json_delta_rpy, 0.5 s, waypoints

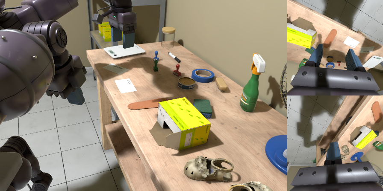R 572 -140 251, 20 21 -96, 32 91 27, 0. L 655 175 295, 0 0 -100, -61 79 0, 64. Camera 755 -666 594, -2 85 -53, 100 4 3

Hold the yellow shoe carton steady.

{"right": {"position": {"x": 50.9, "y": 41.1, "z": -61.1}, "rotation": {"roll": 13.9, "pitch": -5.7, "yaw": -18.8}}, "left": {"position": {"x": 114.7, "y": -48.2, "z": -37.0}, "rotation": {"roll": 0.0, "pitch": -0.2, "yaw": 32.7}}}
